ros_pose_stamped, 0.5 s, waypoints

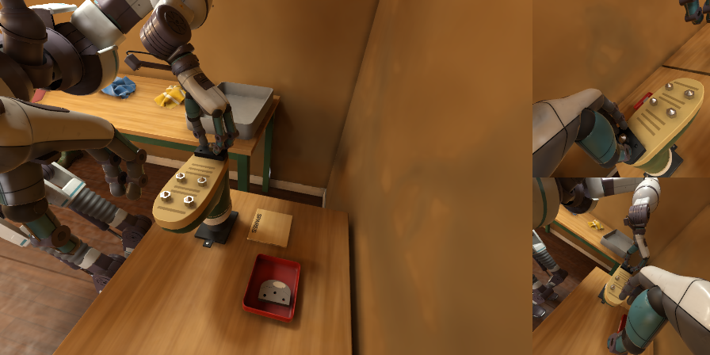R 485 -373 394, -1 0 -100, 16 99 0, 72, tips 21 12 153, 30 105 155, 6 104 154. L 544 -48 303, 0 -1 -100, -91 42 0, 30, tips 22 -33 153, 34 -83 155, 9 -83 154. Camera 699 -570 632, -2 77 -64, 100 6 5
right_pose: {position: {x: 0.4850, y: -0.3731, z: 0.3944}, orientation: {x: -0.079, y: -0.997, z: 0.002, w: 0.004}}
right_gripper: {position: 0.0725}
right_thumb: {thumb_x: 0.0211, thumb_y: 0.0116, thumb_z: 0.1529}
right_index: {index_x: 0.0302, index_y: 0.1045, index_z: 0.1546}
right_middle: {middle_x: 0.0056, middle_y: 0.1043, middle_z: 0.1542}
left_pose: {position: {x: 0.5439, y: -0.0482, z: 0.3026}, orientation: {x: 0.540, y: -0.842, z: 0.002, w: 0.002}}
left_gripper: {position: 0.0299}
left_thumb: {thumb_x: 0.0218, thumb_y: -0.0328, thumb_z: 0.1532}
left_index: {index_x: 0.0340, index_y: -0.0830, index_z: 0.1546}
left_middle: {middle_x: 0.0094, middle_y: -0.0831, middle_z: 0.1541}

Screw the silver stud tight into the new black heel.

right_pose: {position: {x: 0.4845, y: -0.3744, z: 0.3939}, orientation: {x: -0.079, y: -0.997, z: 0.002, w: 0.004}}
right_gripper: {position: 0.0724}
right_thumb: {thumb_x: 0.0212, thumb_y: 0.0110, thumb_z: 0.1529}
right_index: {index_x: 0.0301, index_y: 0.1044, index_z: 0.1546}
right_middle: {middle_x: 0.0056, middle_y: 0.1045, middle_z: 0.1542}
left_pose: {position: {x: 0.5442, y: -0.0494, z: 0.3011}, orientation: {x: 0.878, y: -0.479, z: 0.001, w: -0.002}}
left_gripper: {position: 0.0302}
left_thumb: {thumb_x: 0.0215, thumb_y: -0.0326, thumb_z: 0.1532}
left_index: {index_x: 0.0338, index_y: -0.0836, index_z: 0.1545}
left_middle: {middle_x: 0.0094, middle_y: -0.0839, middle_z: 0.1542}
